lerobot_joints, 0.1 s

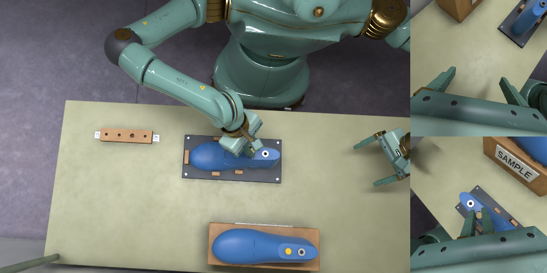R joints 140 42 -99 112 -93 72 -10, 564 -78 137, 27 45 -85, 86 -50 1, 14. L joints 107 64 -61 112 -109 101 -41, 563 241 118, 26 -43 -87, -86 -51 -1, 100. Torso joints 106. Base. Camera 747 -176 1114, -20 -3 -98, -12 99 -1
{"right_j1.pos": 140.1, "right_j2.pos": 41.8, "right_j3.pos": -98.8, "right_j4.pos": 111.7, "right_j5.pos": -92.6, "right_j6.pos": 71.8, "right_j7.pos": -9.9, "right_grip.pos": 13, "left_j1.pos": 107.2, "left_j2.pos": 63.8, "left_j3.pos": -61.0, "left_j4.pos": 112.1, "left_j5.pos": -109.1, "left_j6.pos": 101.1, "left_j7.pos": -40.7, "left_grip.pos": 91, "t1.pos": 106.2, "forward.pos": 0.0, "left.pos": 0.0, "turn_left.pos": 0.0}

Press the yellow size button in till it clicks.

{"right_j1.pos": 139.8, "right_j2.pos": 40.8, "right_j3.pos": -98.7, "right_j4.pos": 111.1, "right_j5.pos": -92.8, "right_j6.pos": 71.5, "right_j7.pos": -9.4, "right_grip.pos": 0, "left_j1.pos": 107.2, "left_j2.pos": 63.8, "left_j3.pos": -61.0, "left_j4.pos": 112.1, "left_j5.pos": -109.0, "left_j6.pos": 101.1, "left_j7.pos": -40.7, "left_grip.pos": 91, "t1.pos": 106.2, "forward.pos": 0.0, "left.pos": 0.0, "turn_left.pos": 0.0}
